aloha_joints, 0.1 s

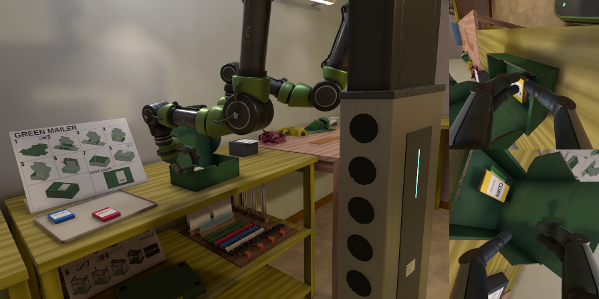R joints -35 12 102 -8 -108 -10, 545 81 213, 59 39 -70, 47 54 70, 40, tips 0 -29 145, 12 28 146, -12 28 147. L joints 18 1 95 8 -97 -98, 468 223 98, 11 -73 -67, -10 66 -74, 6, tips 0 8 143, 12 -15 147, -12 -15 147. Torso joints 755. Base. Camera -451 712 373, 80 -56 -21, -58 -81 -7
[0.311, 0.014, 1.662, 0.139, -1.691, -1.718, 0.05, 0.000, 0.008, 0.143, 0.012, -0.015, 0.147, -0.012, -0.015, 0.147, -0.605, 0.208, 1.774, -0.133, -1.881, -0.167, 0.32, 0.000, -0.029, 0.145, 0.012, 0.028, 0.146, -0.012, 0.028, 0.147, 0.755, 0.000, 0.000, 0.000]

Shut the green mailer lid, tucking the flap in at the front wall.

[0.310, 0.014, 1.651, 0.138, -1.683, -1.716, 0.12, 0.000, 0.018, 0.146, 0.012, -0.014, 0.146, -0.012, -0.015, 0.146, -0.627, 0.211, 1.840, -0.141, -1.829, 0.090, 0.32, 0.000, -0.029, 0.145, 0.012, 0.028, 0.146, -0.012, 0.028, 0.147, 0.754, 0.000, 0.000, 0.000]
